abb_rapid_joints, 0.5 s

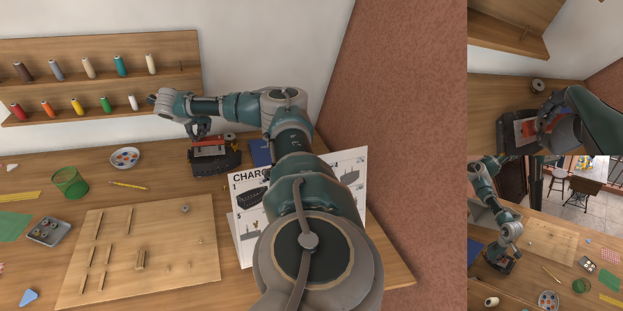R joints 70 67 -81 76 48 -88 104, 528 -554 175, -1 0 -100, -4 -100 0, 17, tips 11 30 124, 24 63 125, 6 61 124, -10 43 56, -22 42 51. Torso joints 780. Base. Head -60 45. Camera 95 -77 704, 36 -61 -71, -86 -51 0
MoveAbsJ [70.4,67.0,-80.8,75.7,48.3,-88.5,104.3], vmax, fine, tool0;
g_MoveTo 16.8;
Set_thumb [11.2,30.5,124.2];
Set_index [24.3,63.3,125.1];
Set_middle [5.8,61.3,124.3];
Set_ring [-10.0,42.7,56.0];
Set_little [-21.7,41.9,51.0];
Set_torso [780.3];
Set_base [0.0,0.0,0.0];
Set_head [-59.5,44.7];

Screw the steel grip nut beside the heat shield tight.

MoveAbsJ [70.8,61.5,-78.9,67.3,49.9,-97.2,113.6], vmax, fine, tool0;
g_MoveTo 1.2;
Set_thumb [21.3,46.8,119.0];
Set_index [22.4,53.8,122.2];
Set_middle [5.8,58.3,123.0];
Set_ring [-10.1,42.9,55.6];
Set_little [-21.4,41.9,51.0];
